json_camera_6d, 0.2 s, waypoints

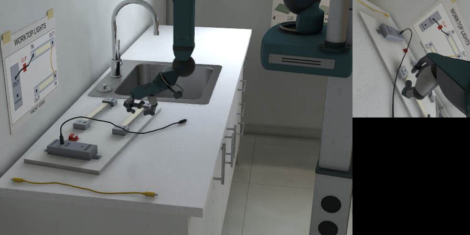R -127 -10 1950, -20 81 55, -98 -15 -13, 15, tips 17 26 106, 17 68 108, 7 43 74. Base. Camera 818, 0 -93 -38
{"arm": {"position": [-0.127, -0.010, 1.950], "rotation": [0.026, 0.565, -0.825, -0.980, -0.149, -0.133], "gripper": 0.015, "thumb": [0.017, 0.026, 0.106], "index": [0.017, 0.068, 0.108], "middle": [0.007, 0.043, 0.074]}, "base": [0.000, 0.000, 0.000]}

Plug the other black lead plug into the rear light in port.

{"arm": {"position": [-0.085, -0.017, 1.985], "rotation": [-0.167, 0.458, -0.873, -0.975, -0.207, 0.078], "gripper": 0.015, "thumb": [0.017, 0.026, 0.106], "index": [0.017, 0.068, 0.108], "middle": [0.007, 0.043, 0.074]}, "base": [0.000, 0.000, 0.000]}
